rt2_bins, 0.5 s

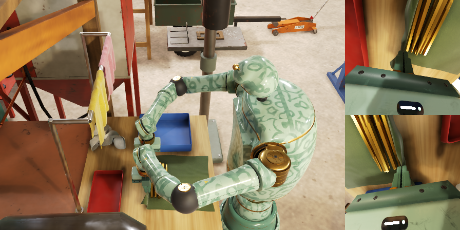R 504 -45 61, -1 0 -100, 100 0 -1, 2. L 502 114 60, 0 -1 -100, -100 -1 0, 2. Base. Camera 403 972 1235, -1 -75 -66, -100 1 0

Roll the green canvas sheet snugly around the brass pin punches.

0 109 128 131 128 128 128 255 108 128 131 128 129 128 254 128 128 128
